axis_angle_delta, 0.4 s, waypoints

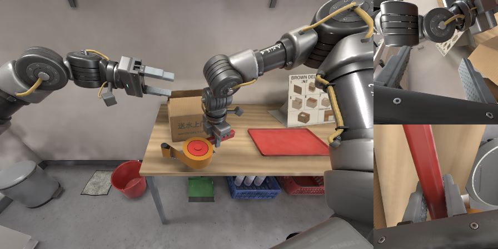R 459 -247 109, 2 -14 -99, -99 -13 0, 22. L 497 -80 351, -23 -95 -22, 58 5 -81, 68. Base. Head -17 38. Camera 135 -24 490, 75 -23 -61, -29 -96 0

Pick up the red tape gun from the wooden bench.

right position: -0.2 -0.2 0.2; rotation: 1.00 0.03 0.07 0.8; gripper: 0.0
left position: -0.2 -0.3 0.1; rotation: 0.75 -0.66 0.06 0.2
base: 0.0 0.0 0.0
head: -0.1 0.0
